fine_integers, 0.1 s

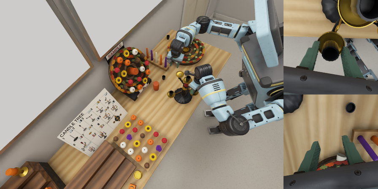R 570 -194 178, 0 1 -100, 90 -44 -1, 44. L 473 66 230, 0 1 -100, -78 -62 -1, 43. Base. Camera 750 533 1113, 8 -46 -88, -99 3 -11
56975,-19401,17808,-26563,-16641,12,4421,47313,6627,23035,-28235,13617,-7,4339,0,0,0

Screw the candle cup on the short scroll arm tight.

56974,-19409,17811,-26564,-16641,11,4421,47316,6612,23043,-30605,6783,18,4339,15,18,-1
